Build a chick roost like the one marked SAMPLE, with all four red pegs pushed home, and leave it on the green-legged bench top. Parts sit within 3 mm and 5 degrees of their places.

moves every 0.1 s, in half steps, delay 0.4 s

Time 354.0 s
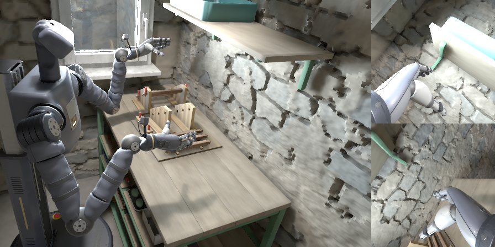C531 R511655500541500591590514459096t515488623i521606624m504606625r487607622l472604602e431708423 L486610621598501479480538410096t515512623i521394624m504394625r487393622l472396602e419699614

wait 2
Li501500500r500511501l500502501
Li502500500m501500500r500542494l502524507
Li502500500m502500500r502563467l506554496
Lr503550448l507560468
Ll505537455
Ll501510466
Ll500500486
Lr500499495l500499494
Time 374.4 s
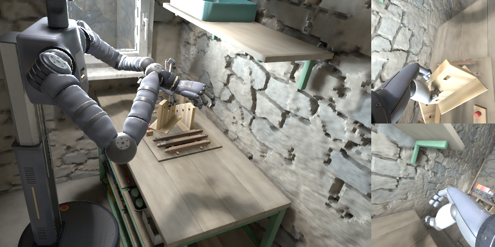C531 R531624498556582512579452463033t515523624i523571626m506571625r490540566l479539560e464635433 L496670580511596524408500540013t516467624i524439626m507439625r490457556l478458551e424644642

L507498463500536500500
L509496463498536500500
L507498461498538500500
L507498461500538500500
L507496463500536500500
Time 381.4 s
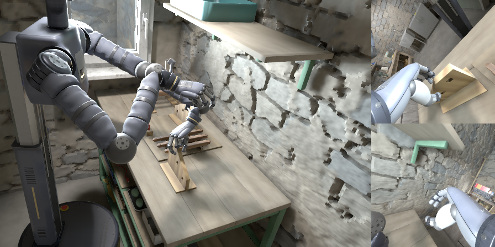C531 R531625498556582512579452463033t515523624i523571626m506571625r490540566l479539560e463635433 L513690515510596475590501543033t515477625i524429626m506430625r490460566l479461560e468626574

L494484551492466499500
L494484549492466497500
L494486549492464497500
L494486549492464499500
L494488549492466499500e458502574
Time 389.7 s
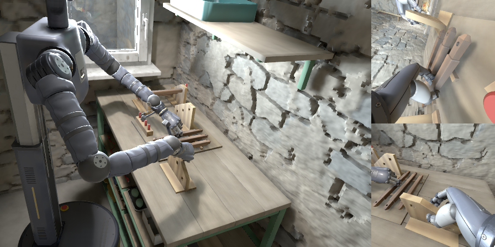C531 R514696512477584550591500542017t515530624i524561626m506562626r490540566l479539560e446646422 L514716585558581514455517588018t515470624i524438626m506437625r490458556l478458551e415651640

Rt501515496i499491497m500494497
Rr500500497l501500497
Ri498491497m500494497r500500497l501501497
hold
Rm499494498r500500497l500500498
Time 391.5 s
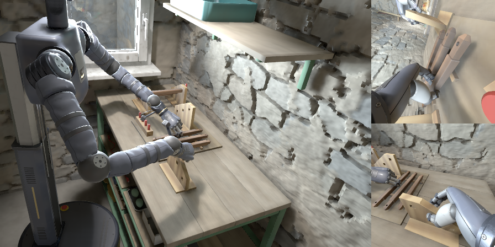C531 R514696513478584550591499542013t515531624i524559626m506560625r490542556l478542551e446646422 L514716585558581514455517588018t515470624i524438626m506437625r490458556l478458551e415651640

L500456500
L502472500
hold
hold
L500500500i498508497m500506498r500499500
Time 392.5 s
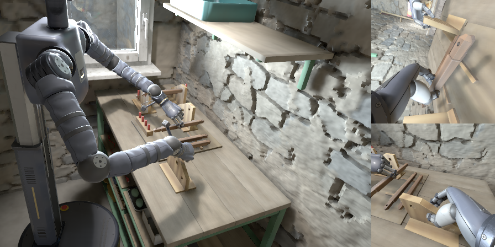C531 R514696512478584550591499542013t515531624i524559626m506560625r490542556l478542551e446646422 L514701585558581514455517588017t515470624i524438625m506437625r490458556l478458551e414646644

Le529460514
Le527462510
Le527464508
Le527466506
Le526466504
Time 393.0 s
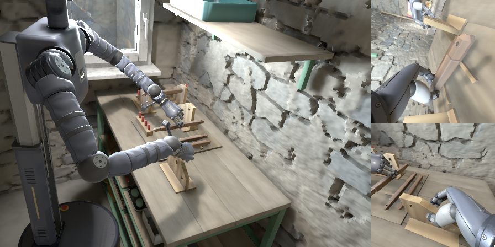C531 R514696513478584550591499542013t515531624i524559626m506560625r490542556l478542551e446646422 L514701585558580514455517588017t515470624i523438625m507437625r490457556l478458551e419639648

Le526466502
Le526468500
Le526468498
Le528464498
Le530464496
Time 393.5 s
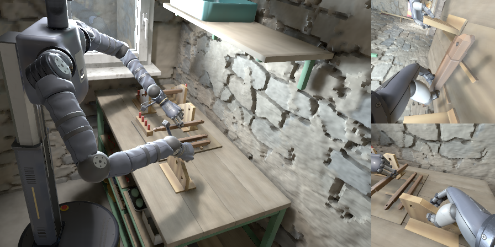C531 R514696512478584550591499542013t515531624i524559626m506560625r490542556l478542551e446646422 L514701585558580514455517588017t515470624i523438625m507437625r490457556l478458551e427629650

Le530464494
Le525472492
hold
hold
hold
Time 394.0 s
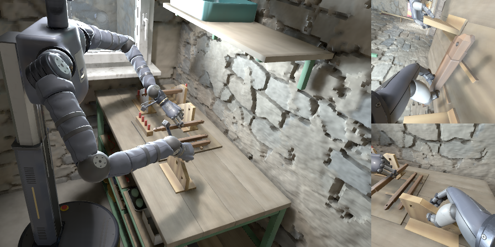C531 R514696512478584550591499542013t515531624i524559626m506560625r490542556l478542551e446646422 L514701585558580514455517588017t515470624i523438625m507437625r490457556l478458551e434620649

L491490485
L479478470
L470466452
L461460439500502502500e523470490
L454454429e527472486
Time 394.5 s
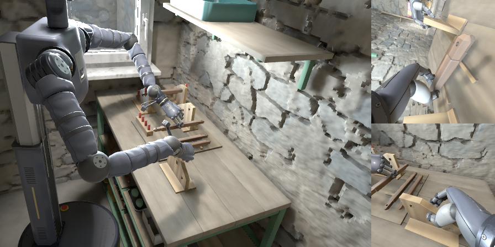C531 R514696512478584550591499542013t515531624i524559626m506560625r490542556l478542551e446646422 L514701585558580514455517588017t515470624i523438625m507437625r490457556l478458551e437616649

L452450428e531472481
L450448426
L450448424
L449450422
L451450422500502500500e546490452
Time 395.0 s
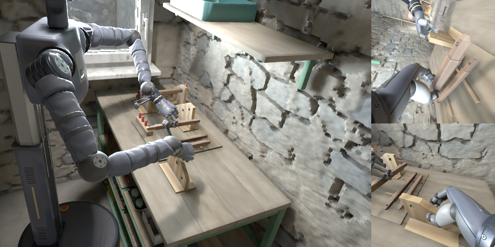C531 R514696512478584550591499542013t515531624i524559626m506560625r490542556l478542551e446646422 L505692571557581513456517588017t515470624i523438625m507437625r490457556l478458551e441610647

L451454420e551492442
L451458418e553502432
L453462416e554506421
L455470411500502500500t500486496i500507498e553512409
Rt501515495i499492498m500495498r500501500 L458482407e548522400
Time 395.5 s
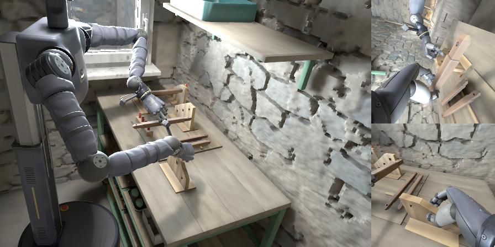C531 R514696513478584550591499542013t515531624i524559626m506560625r490542556l478542551e446646422 L491678550557581513456517588017t515470624i523438625m507437625r490457556l478458551e452606638

L462494403e541530388
L464504403500502500500e531532385
L466512404
L475528410500502500500
L483548417
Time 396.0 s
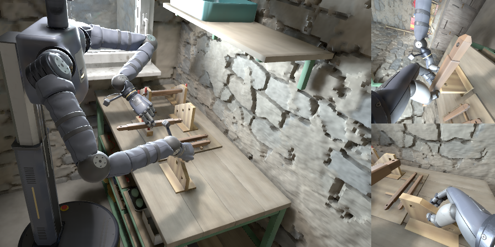C531 R514696512478584550591499542013t515531624i524559626m506560625r490542556l478542551e446646422 L478669526557581513457517589017t515470624i524439625m507437625r490457556l478458551e466609615

L492562426e479574436
L496568432500502500500e460600457
L499572436e445612470
L499574440e436608473
L501576442498502500500e429598472
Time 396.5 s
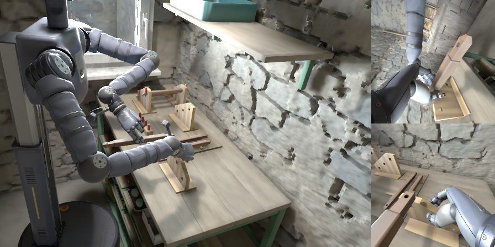C531 R513696512478584550591499542013t515531624i524559626m506560625r490543556l478542551e446646422 L470675500557581513458516589017t515470624i524439625m507437625r490457556l478458551e470620586

L503576444e425586470
L510576451e429572472
L521572462500502500500e438556477
L537558483e451542492
L546544504e463530509
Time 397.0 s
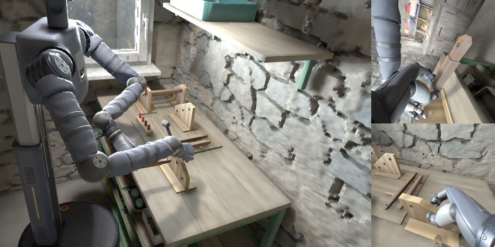C531 R513696512478584550591499542013t515531624i524559626m506560625r490543556l478542551e446646422 L470695482557581513458515590017t515470624i524439625m507437625r490457556l478458551e455648575

L545530516e473522516
L536518519e481516516
L519510512t502486496i498507498e489510511
L506504504
R500506500
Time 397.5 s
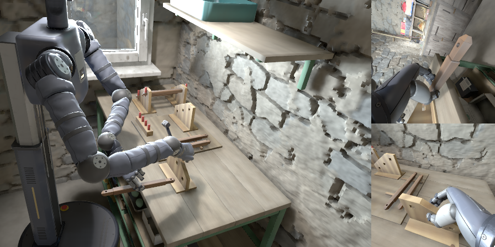C531 R513696512478584550591499542013t515531624i524559626m506560625r490543556l478542551e446646422 L476711474556582512459515590017t515470624i524439625m507437625r490457556l478458551e440662570

hold
hold
L502498500502500498500e494504496
L504500498504498498500e487508491
L504500498504496500500e485508487
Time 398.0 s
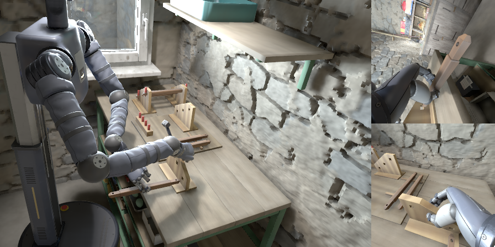C531 R513696512478584550591499542013t515531624i524559626m506560625r490543556l478542551e446646422 L481714476557581512459515590018t515470624i523438625m507437625r490457556l478458551e437664572

L504500498504496500500e485506487
Ri498491497 L502500498504496500500
L502500498
hold
L502500500500498498500
hold
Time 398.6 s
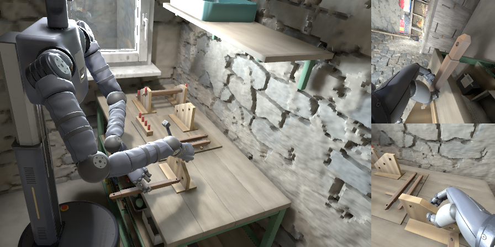C531 R514696512478584550591499542013t515531624i524559626m506560625r490543556l478542551e446646422 L482714476557580516457513589018t515470624i523438625m507437625r490457556l478458551e434666570

L500500500500500500500
hold
hold
L508500503500500502500
L519500507
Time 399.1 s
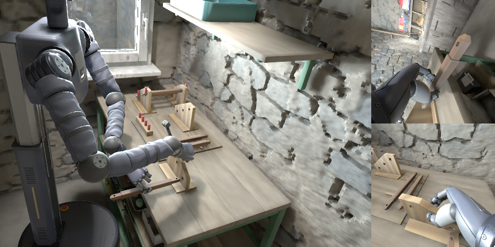C531 R514696512478584550591499542013t515531624i524559626m506560625r490543556l478542551e446646422 L482714476558580518456513589018t515470624i523438625m507437625r490457556l478458551e434666568

L523500510
L523500512
L525500514
L525500514502500500500
L525500514
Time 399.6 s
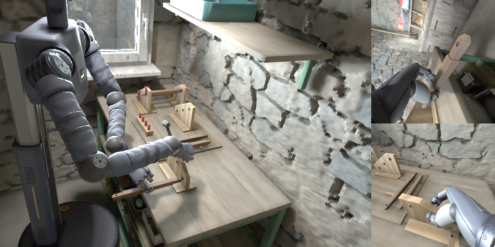C531 R514696512478584550591499542013t515531624i524559626m506560625r490543556l478542551e446646422 L485714477557580518456512589018t515470624i523438625m507437625r490457556l478458551e435665569

L525500512
L525500512
L521498510
L513498507
hold
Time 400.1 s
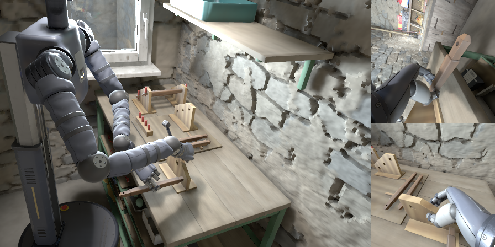C531 R514696512478584550591499542013t515532624i524559626m506560625r490543556l478542551e446646422 L491714480557580518456511589018t516470624i523438625m507437625r490457556l478458551e437664571

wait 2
Lt500493498i500504499m500503499
Lt499500500i500501500m500501500
Lt500501500i500498500m500498500
Lt500502500i500497500m500497500
Lt500503500i500496500m500496500
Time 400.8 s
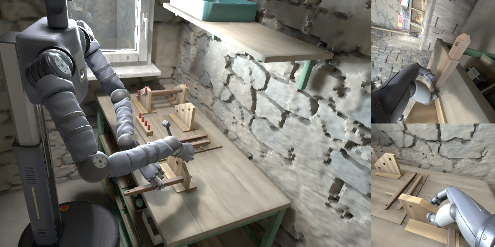C531 R514696512478584550591499542013t515532624i524559626m506560625r490543556l478542551e446646422 L495714482557580518456511589018t516471624i524438625m507437625r490457556l478458551e439663572

Lt500506500i500493500m500495500r500501502l500501501
L500502500t500504500r500503503l501502505
Lr500502506l500501503
Lm499499500r500501504l501502505
Lr500500503l500500503
Lr500500502
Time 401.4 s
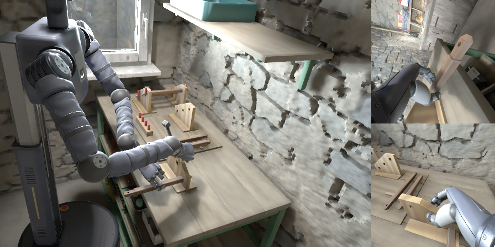C531 R514696512478584550591499542013t515532624i524559626m506560625r490543556l478542551e446646422 L495714482557580518456511589030t515476625i524431625m507431625r490458557l478458552e439663572

Lr500500502l500500502
Lr500500502
Lr500500502
Lr500500502l500500501
hold
Ll501501501
hold
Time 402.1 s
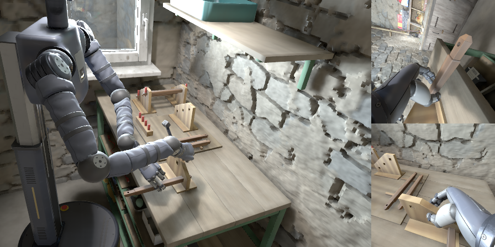C531 R514696512478584550591499542013t515532624i524559626m506560625r490543556l478542551e446646422 L495714482557580518456511589033t515477624i524429625m506430625r490460565l478460559e439663572

L496492498
Rt502514496i498490496 L486478495
L475464494
L469454494e504498506
L471446512e510496521
L477436542502500502500e512496547
L483430566e513494563
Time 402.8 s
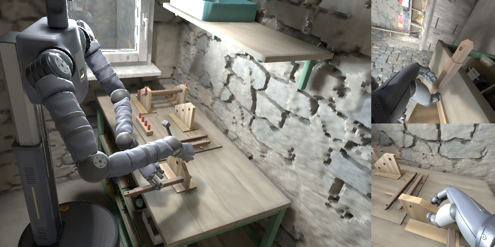C531 R514696512478584550591499542013t515532624i524559626m506560625r490543556l478542551e446646422 L492711481557580518456511589033t515477624i524429625m506430625r490460566l479461560e439663572

L488430577502500502500e516490569
L491432581e514486571
L490430579502498502500e511482567
L493432581504498502500e511478565
L495436585504500502500e510474569
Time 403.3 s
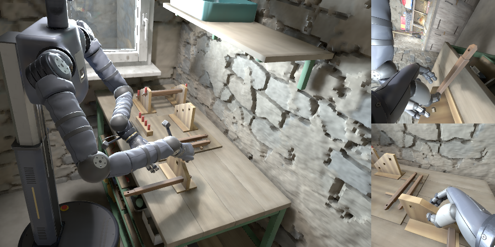C531 R514697512478584550591499542013t516531624i524559626m506560625r490543556l478542551e446646422 L485694491556581518456511589033t515477624i524429625m506430625r490460566l479461560e441662582

L503446588502500504500
L518460593504498504500
L534478596
L548492594504498502500
L555502590504500504500
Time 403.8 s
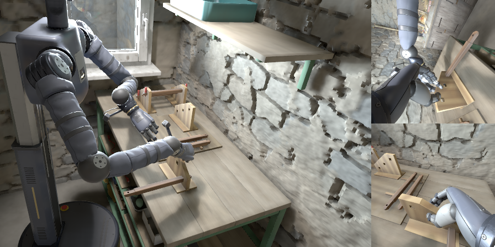C531 R514696512478584550591499542013t516531624i524559626m506560625r490543556l478542551e446646422 L483676514555581520456508589033t515477624i524429625m506430625r490460566l479461560e444657601

L559508585504500504500
L560522575e483464558
L559542561502498502500
L558556545
L553566532502500502500
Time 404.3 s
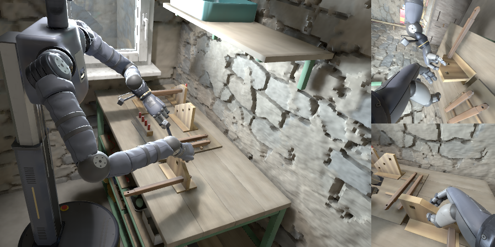C531 R514696512478584550591499542013t515531624i524559626m506560625r490543556l478542551e446646422 L494672539553582523455504589033t515477624i524429625m506430625r490460566l479461560e441648624

L546572524
L544572519
L541570513
L537568509502500500500
L531560508
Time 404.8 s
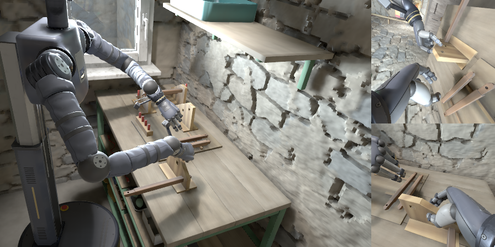C531 R514697512478584550591499542013t516531624i524559626m506560625r490543556l478542551e446646422 L509686553551582526454501589033t515477624i524429625m506430625r490460566l479461560e437643633

L522546504
L514528503
hold
hold
hold
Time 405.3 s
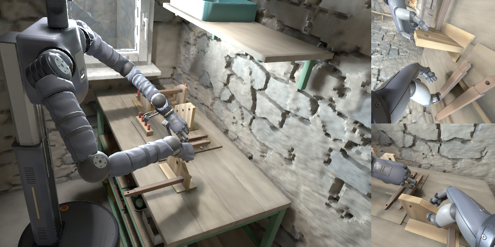C531 R514697512478584550591499542013t516531624i524559626m506560625r490543556l478542551e446646422 L519704556551582527454500589033t515477624i524429625m506430625r490460566l479461560e438648628

L508512505
L517526511
L523536512
L525538514
L521532510
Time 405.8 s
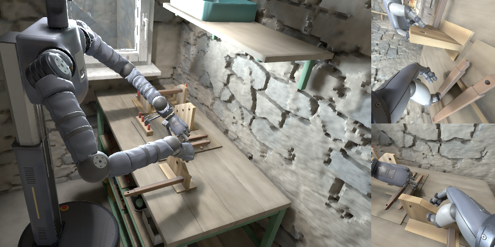C531 R514696512478584550591499542013t516531624i524559626m506560625r490543556l478542551e446646422 L521706557551582526454500589033t515477624i524429625m506430625r490460566l479461560e438649627

L515524509
L508514505
hold
hold
hold
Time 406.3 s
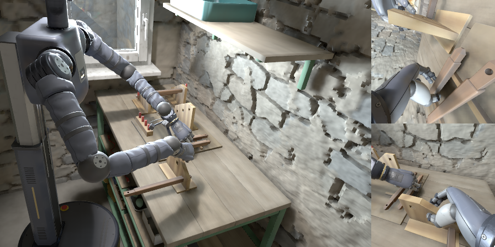C531 R514697512478584550591499542013t516531624i524559626m506560625r490543556l478542551e446646422 L526715560551582526454500589033t515477624i524429625m506430625r490460566l479461560e439650624

Lt500495500i500505500m500505500
hold
Lt500495500i500506500m500505500
Lt500495500i500506500m500505500
Lt500496500i500506500m500505500
Lt500501500i500501500m500505500
Lt500495498i499502499m500501499
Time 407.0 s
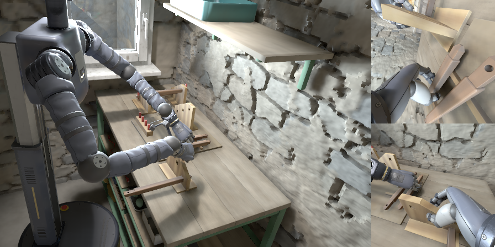C531 R514697512478584550591499542013t516531624i524559626m506560625r490543556l478542551e446646422 L527716560551582526454500589026t515474624i524433626m506433625r490460566l479461560e440650623

Lt501488496i499504498m500503498r500500497l500500498
Lt501483495i499507497m500504497
Lt501486496m500506497r500500497l501500497
Li499508498r500500497
Lr500500497l501499497
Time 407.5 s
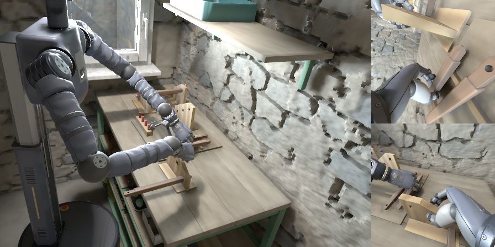C531 R514697512478584550591499542013t516531624i524559626m506560625r490543556l478542551e446646422 L527716560551582526454500589020t515472625i524437626m506438626r490460566l479461560e440650623

Li499507498r500500497
hold
Lr500499497l500500498
L500490500
L500474500
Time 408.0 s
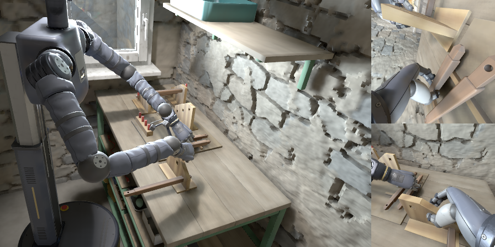C531 R514697512478584550591499542013t516531624i524559626m506560625r490543556l478542551e446646422 L527716560551582526454500589017t515470624i524438625m506437625r490460561l479461556e440650623

L502458500r499499498l500499498e509476517
L500446500
L500444500
L500456500r500498499l500499499
L502472500
